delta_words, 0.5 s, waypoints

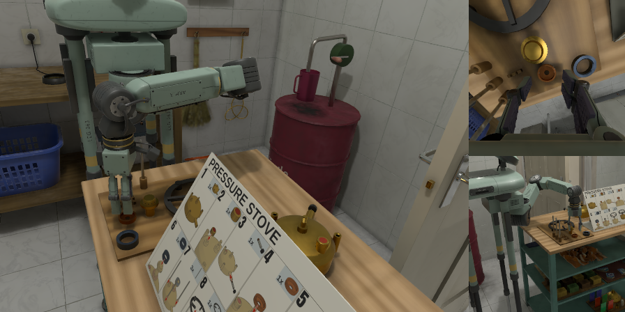R -225 491 635, 0 100 0, 6 0 -100, 55. Base. Camera 563, 4 49 87, 100 -7 0

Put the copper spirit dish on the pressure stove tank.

R right 1 down 42 B500500500
